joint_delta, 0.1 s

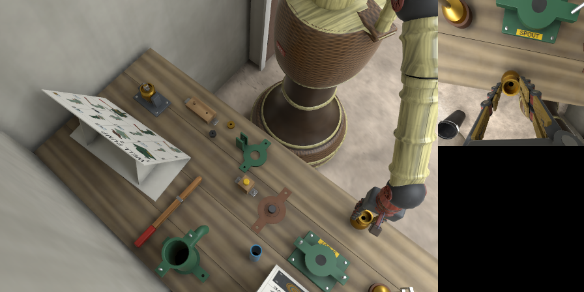R joints -70 58 1 82 0 39 -147, 270 661 874, 0 -1 -100, 60 -80 1, 41. Torso joints 321. Camera 709 712 1975, -12 -38 -92, -91 42 -6

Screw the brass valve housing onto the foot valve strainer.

R501462497521497515504491
